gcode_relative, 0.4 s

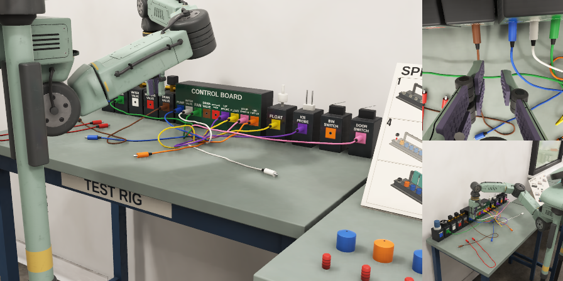R 730 233 119, 7 1 -100, 7 -100 -1, 22. Base. Camera -339 -953 394, 72 65 -26, 67 -74 1

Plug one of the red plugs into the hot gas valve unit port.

G91 G1 X-80.4 Y78.9 Z-17.1 A-0.3 B0.1 C-8.4 S21.6
